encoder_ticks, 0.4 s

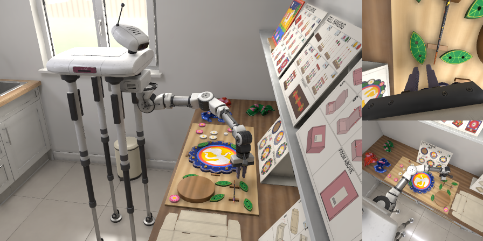R joints -2 97 108 63 -105 -78 11, 816 -298 51, -1 0 -100, -93 -37 0, 20. Torso joints 648. Base. Camera 785 -1657 1005, -18 88 -43, 98 19 -2
2020,3156,3279,2765,849,1164,2168,20,648,0,0,2048

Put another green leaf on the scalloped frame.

2023,3144,3282,2761,857,1172,2167,20,648,0,0,2048
